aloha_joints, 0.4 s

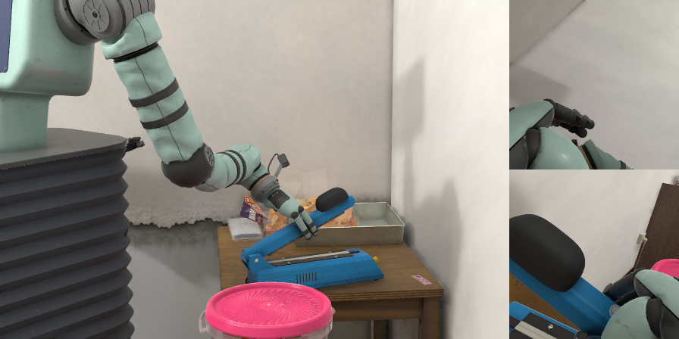R joints 26 12 -21 73 109 120 -67, 491 -314 114, 50 -28 -82, -49 -87 0, 4, tips 13 31 101, 17 52 103, 3 44 104. L joints 23 44 -57 80 -19 80 89, 338 107 264, -45 -88 18, -85 36 -38, 81, tips 13 10 103, 18 -89 104, 3 -89 105. Torso joints 209. Camera -807 -1321 597, 73 65 -21, 66 -75 -2
[0.401, 0.774, -0.993, 1.398, -0.340, 1.389, 1.554, 1.00, 0.013, 0.010, 0.103, 0.018, -0.089, 0.104, 0.003, -0.089, 0.105, 0.450, 0.215, -0.369, 1.281, 1.900, 2.099, -1.163, 0.05, 0.013, 0.031, 0.101, 0.017, 0.052, 0.103, 0.003, 0.044, 0.104, 0.209]

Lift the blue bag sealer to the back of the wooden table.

[0.398, 0.776, -0.992, 1.402, -0.341, 1.389, 1.552, 1.00, 0.013, 0.010, 0.103, 0.018, -0.089, 0.104, 0.003, -0.089, 0.105, 0.445, 0.218, -0.370, 1.306, 1.885, 2.124, -1.185, 0.00, 0.017, 0.060, 0.086, 0.017, 0.035, 0.096, 0.005, 0.029, 0.096, 0.209]
